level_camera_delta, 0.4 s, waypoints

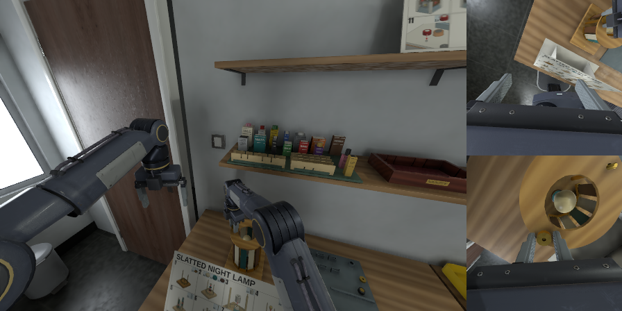R 3 611 531, 0 100 0, 47 0 -88, 30. L -210 332 381, 0 100 0, 100 0 5, 110. Base. Camera 1592, 0 41 91, 100 0 0

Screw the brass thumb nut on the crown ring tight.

R500501500500394501500 L500500500500500500500 B500500500
